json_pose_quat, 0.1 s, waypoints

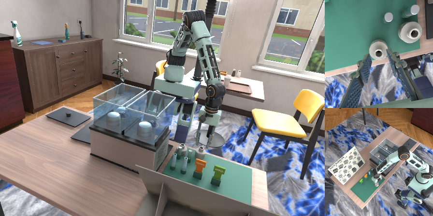R 408 316 95, 0 -1 -100, 0 -100 1, 40. Base. Camera 1327 389 691, -85 -29 -44, -37 92 11
{"arm": {"position": [0.408, 0.316, 0.095], "rotation": [0.003, 1.000, -0.001, 0.001], "gripper": 0.040}, "base": [0.000, 0.000, 0.000]}

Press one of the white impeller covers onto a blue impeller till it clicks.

{"arm": {"position": [0.408, 0.316, 0.063], "rotation": [0.002, 1.000, -0.001, 0.002]}}
